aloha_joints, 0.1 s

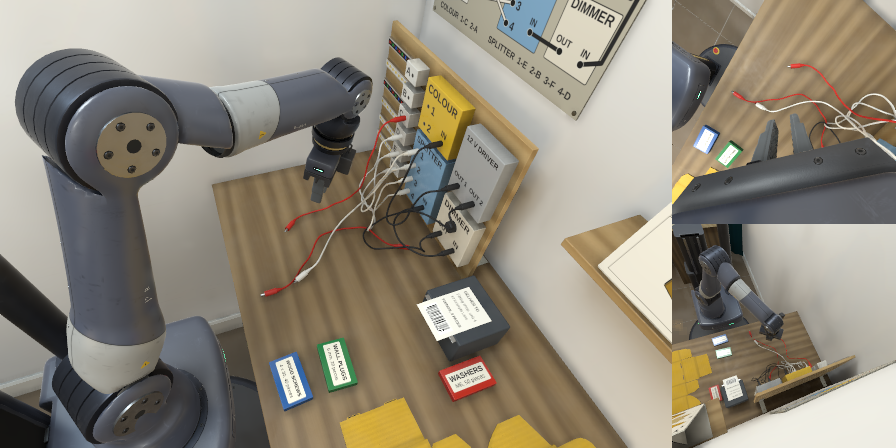R joints -30 27 76 9 81 -116, 426 248 198, -14 10 -99, 60 80 0, 20. Torso joints 429. Base. Camera 267 -258 719, 24 61 -76, 94 -33 2
[-0.517, 0.463, 1.335, 0.158, 1.419, -2.017, 0.18, 0.429, 0.000, 0.000, 0.000]

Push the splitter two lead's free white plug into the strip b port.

[-0.511, 0.472, 1.449, 0.134, 1.358, -2.379, 0.18, 0.429, 0.000, 0.000, 0.000]
